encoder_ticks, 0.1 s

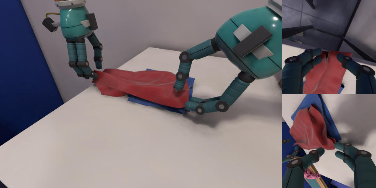R joints 115 39 -120 106 132 -15 163, 412 51 49, 1 56 -83, -35 -78 -53, 23, tips 0 -19 145, 12 21 146, -12 22 147. L joints 55 74 -49 110 80 -82 -119, 442 306 31, 10 -5 -99, 96 25 8, 34, tips 0 27 145, 12 -24 146, -12 -24 146. Torso joints 481. Base. Head 26 35. Camera 187 38 192, 73 36 -58, 44 -90 0
3362,2493,683,3249,3549,1874,3903,23,0,-19,145,12,21,146,-12,22,147,2677,2887,1488,3299,2953,1120,700,34,0,27,145,12,-24,146,-12,-24,146,481,0,0,2048,2342,2451

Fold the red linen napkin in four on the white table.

3366,2495,682,3253,3549,1874,3905,33,0,-25,145,12,24,147,-12,24,147,2674,2892,1490,3307,2955,1120,703,39,0,28,145,12,-27,146,-12,-28,146,481,0,0,2048,2342,2451
